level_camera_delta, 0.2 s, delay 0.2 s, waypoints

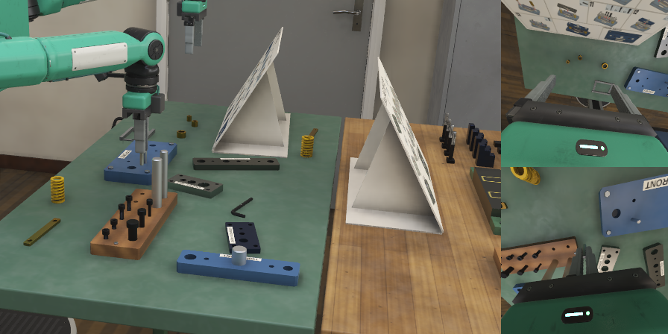R -203 474 1425, 0 100 0, 15 0 99, 6. L -135 349 1929, 0 100 0, -12 0 -99, 110. Base. Camera 582, 2 34 94, 100 -5 0

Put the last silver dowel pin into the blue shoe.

R480490640500501500494 L501500500500500500500 B500500500
